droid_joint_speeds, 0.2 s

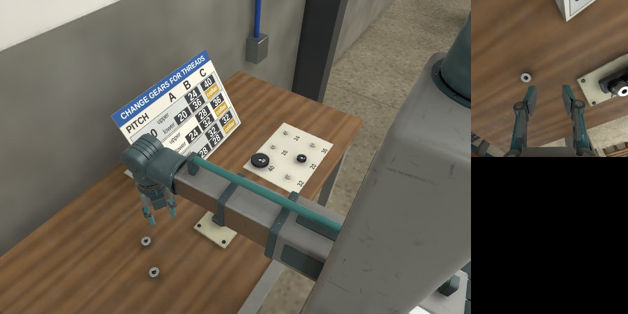R joints -95 92 86 86 0 -92 34, -4 630 100, 1 0 -100, 88 -48 1, 43. Torso joints 680. Camera -281 200 833, 56 39 -73, 58 -82 1

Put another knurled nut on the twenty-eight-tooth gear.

[-0.17, -0.13, 0.036, 0.036, 0.01, 0.12, -0.46, 0.55, 0.000]
